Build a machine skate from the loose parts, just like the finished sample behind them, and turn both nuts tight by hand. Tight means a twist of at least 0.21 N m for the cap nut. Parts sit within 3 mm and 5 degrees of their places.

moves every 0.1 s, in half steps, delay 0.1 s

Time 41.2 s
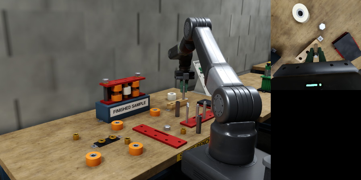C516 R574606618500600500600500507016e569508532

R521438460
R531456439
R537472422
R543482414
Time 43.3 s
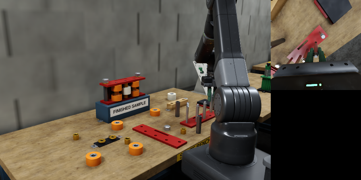C516 R601604566500600500600500507016e583478504

R498510498
R498516498
R500518498
R500518498
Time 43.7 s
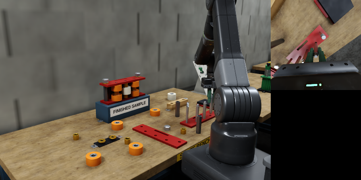C516 R600606566500600500600500507016e583479506

R500514496
R500510496
R500506496
hold
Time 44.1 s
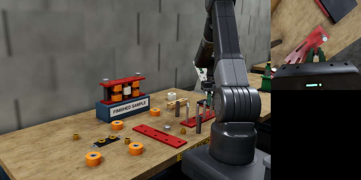C516 R601610566500600500600500507016e583481508

hold
R500500498500500500513
hold
hold
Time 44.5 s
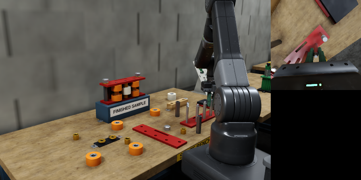C516 R601610566500600500600500507017e583481508

hold
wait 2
R498484496
R498466496
R498442496
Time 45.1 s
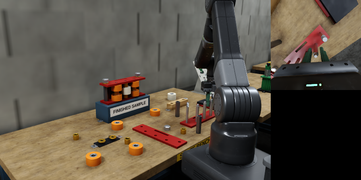C516 R601610566500600500600500507029e583480508

R496422496500500500540
R479422492500500500540
R459438486500500500540
R432462478500500500536
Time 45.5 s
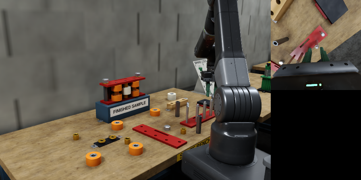C516 R599595565500600500600500507038e581474498

R411484474
R401496471
R399502469
R399506469
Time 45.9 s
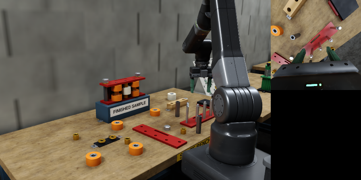C516 R581590560500600501600500507074e574470491

R399510471
R399516471
R399518469
R399518469
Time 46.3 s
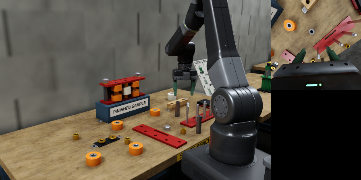C516 R558592554500600501600500507074e564469487

R399518471
R401520471
R401518471
R401518471
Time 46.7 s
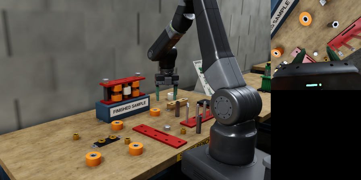C516 R536597548501600501600499507074e554471486

R399518471
R399518471
R401518471
R401518471
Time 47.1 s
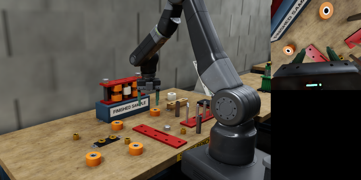C516 R513601541501600501600499507074e542475484

R401518471
R403520470
R407522472
R424530477
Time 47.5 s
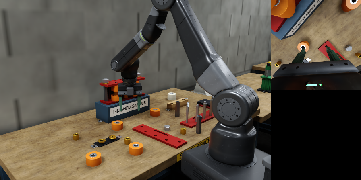C516 R491606535501600501600499507074e529480483

R446538483
R471536490
R490526497
R500512498
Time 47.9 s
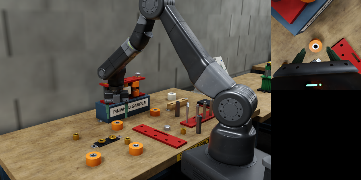C516 R478614531501600501600499507074e520487483

R502502500
hold
hold
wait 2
R504498502
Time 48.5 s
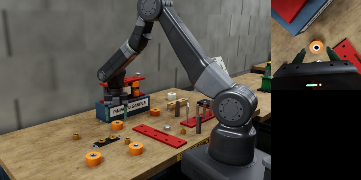C516 R477615531500600501600500507074e519488483

R506498501
hold
hold
hold
R502506500
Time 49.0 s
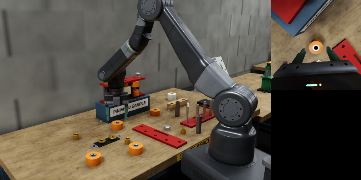C516 R478615531500600501600500507074e519488484

R502514500
R502522500
R504528500
R504526500
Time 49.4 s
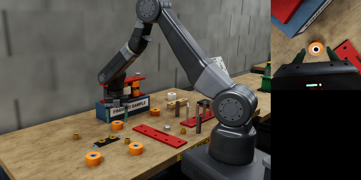C516 R478619532500600500600500507074e518490485

R502516500
R502506498
hold
hold
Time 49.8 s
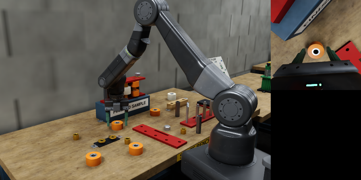C516 R478623532500600500600500507074e516492486

R502498500500498500460
R502498500500498500460
R502500500500500500460
hold
R502498500500500500460
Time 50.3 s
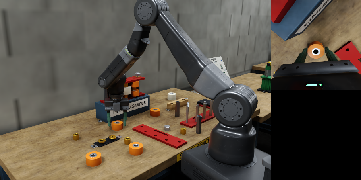C516 R478623532500600500600500508055e516492486

R502498500500500500490
R502498500500500500490
R502498500500500500490
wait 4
R506486499
R512474499500502500500
R532460501500506500500
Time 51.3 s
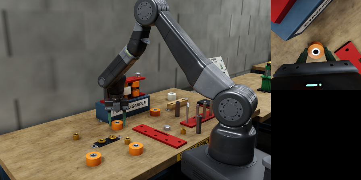C516 R478622532500600500600500508055e516492486

R553452505500512500500
R577452511500516502500
R593458512500518500500
R602462513500520500500
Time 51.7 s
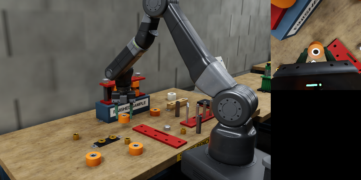C516 R489613533500600500600500500055e526484484

R604464513500520500500
R604462513500520498500
R601462511500520498500
R601464511500520500500
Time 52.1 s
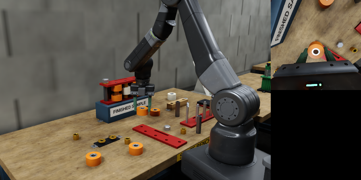C516 R511605536500600500599500484055e540475483

R604464513500520500500
R604462513500520498500
R601464511500520498500
R601466511500520498500
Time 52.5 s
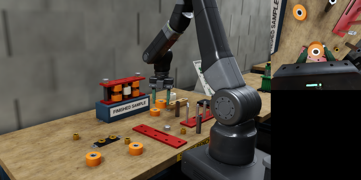C516 R534597539500600500595500469055e554469481

R604472513500522498500
R604480515500522500500
R604488513500520500500
R600494513500520498500
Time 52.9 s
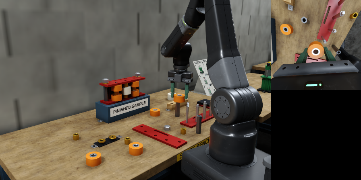C516 R556591542499600500589500454055e566466479

R591498512500518498500
R567500508502514498500
R541498504502508498500
R516498503
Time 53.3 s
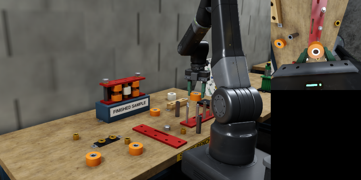C516 R576591545500600500582500443055e573465480

hold
hold
R500498498
hold
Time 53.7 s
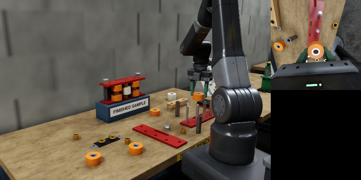C516 R578591545500600500581500442055e573465480

hold
R498498496
hold
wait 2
R500506498
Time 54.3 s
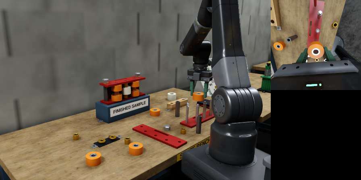C516 R578591545500600500581500442055e573465480

R500514498
R500524498
R500530498
R500532498
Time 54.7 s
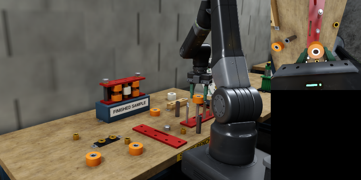C516 R578594545500600500581500442055e573466483

R498532498
R500540498
R500552498
R500558498
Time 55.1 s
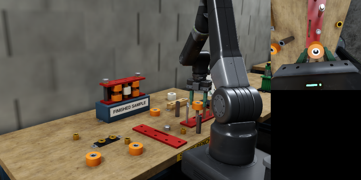C516 R577604545500600500581500442055e571470489

R500558498
R500552498
R500546498
R500530496
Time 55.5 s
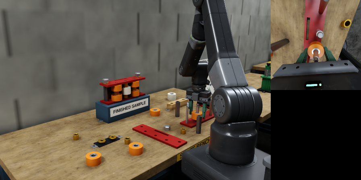C516 R577617545500600500581500442055e569476500

R500514496
hold
hold
hold
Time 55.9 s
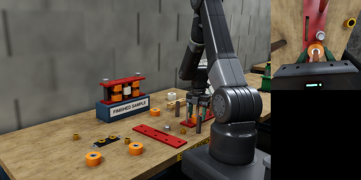C516 R577620545500600500581500442055e568479504

R500498498500500500512
hold
hold
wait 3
R500486498
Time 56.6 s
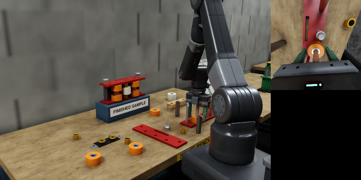C516 R577620545500600500581500442067e568479504

R500470498
R500442498
R502420498500500500476
R512414497
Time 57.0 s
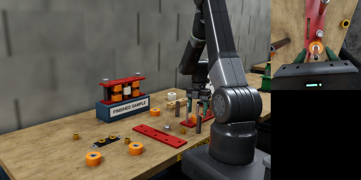C516 R577611545500600500581500442067e570475498

R526424498500498500500
R552448497498496500500
R578472497498494500500
R590494498500494500500
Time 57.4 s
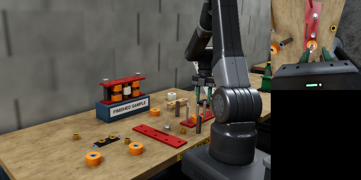C516 R586597545500600500583500444043e575468486

R592510498500494500500
R584536499500494500500
R570558498500496498500
R550572498500496498500
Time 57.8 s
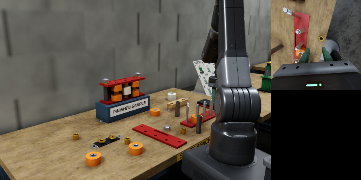C516 R605602545499600500585501447043e584469490

R532576497
R518558498
R506536497
R500516496
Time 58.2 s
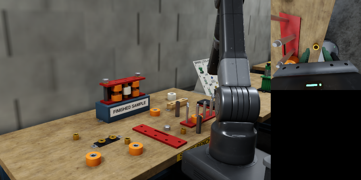C516 R612616545500600499586500449043e589477502

hold
R500498498
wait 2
R500504498
R500512498
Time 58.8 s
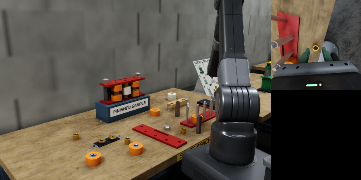C516 R612617544500600500586500449043e590478504

R498524498
R498530498
R500524498
R500516498
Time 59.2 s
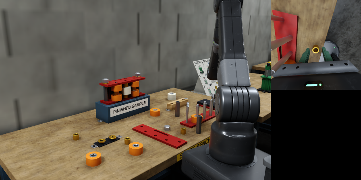C516 R612622544500600500586500449043e590481508

hold
hold
R500498498502500500460
R500498498502500500460
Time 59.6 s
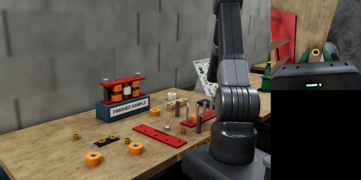C516 R612624544500600500586500449043e590483510

R500498498500500500460
hold
R498500498500500500473
hold
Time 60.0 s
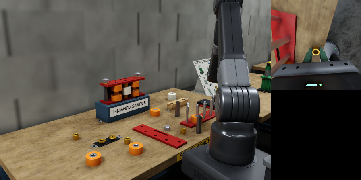C516 R612624545500600500586500449024e591482509

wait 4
R498486496
R494470497
R482446498
R468426499
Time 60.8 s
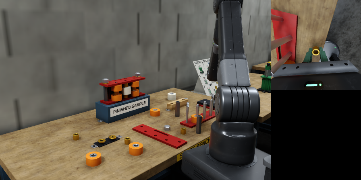C516 R611621544500600500586500449024e590481507

R452414500
R440416499
R428428498
R418444499
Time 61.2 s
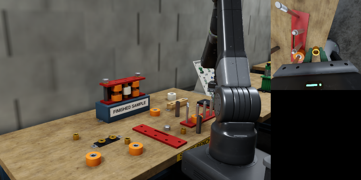C516 R601604545500600500586500449024e583471493

R412464500
R414482502
R436492502
R460496500
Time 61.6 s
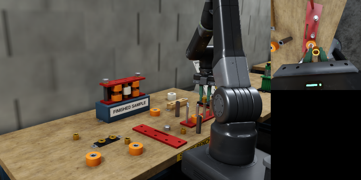C516 R585596545500600500586500449024e575467484

R482500498
R494500499
hold
hold
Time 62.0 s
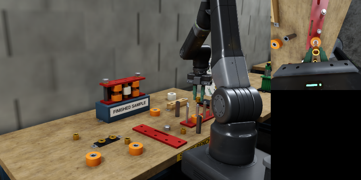C516 R578595545500600500586500449024e573467484

R502506498
R502514498
R500522500
R500530500
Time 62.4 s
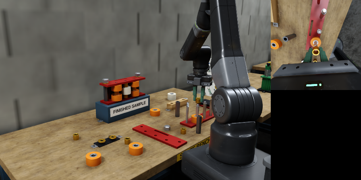C516 R578596545500600500586500449024e572468485

R500542498
R500550498
R500554498
R500550498
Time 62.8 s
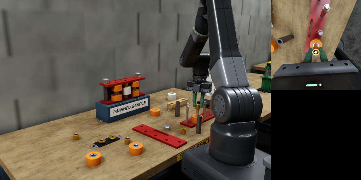C516 R578606545500600500586500449024e571471493

R500532498
R500516498
hold
hold
